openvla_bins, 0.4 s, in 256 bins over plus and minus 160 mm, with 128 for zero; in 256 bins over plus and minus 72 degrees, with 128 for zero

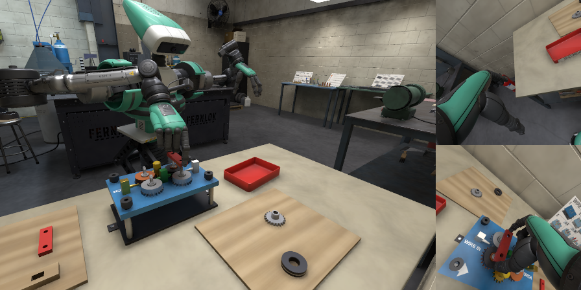R -109 27 555, -3 93 36, 59 31 -75, 51, tips 16 1 125, 15 91 126, 7 45 63, -10 43 56, -22 42 51. L 130 -245 996, -2 93 36, -83 -22 51, 96, tips 15 12 123, 21 -106 124, 4 -106 125, -13 -107 122, -28 -104 102. Base. Camera 383, 3 -93 -36

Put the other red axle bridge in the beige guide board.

81 135 102 128 128 128 97 128 128 128 128 128 128 128 128 128 128 128 128 128 128 128 128 128 128 128 128 128 255 128 128 128 128 128 128 128 128 128 128 128 128 128 128 128 128 128 128
